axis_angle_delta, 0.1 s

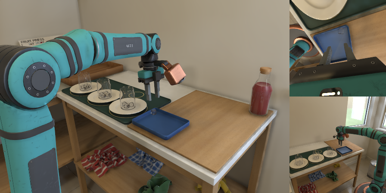R 655 69 118, -4 -10 -99, 98 -20 -2, 39. Camera -60 -451 500, 72 57 -40, 61 -79 -4

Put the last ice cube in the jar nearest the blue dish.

position: 1.0 0.6 -0.8; rotation: -0.06 -0.06 -1.00 12.5; gripper: 3.4
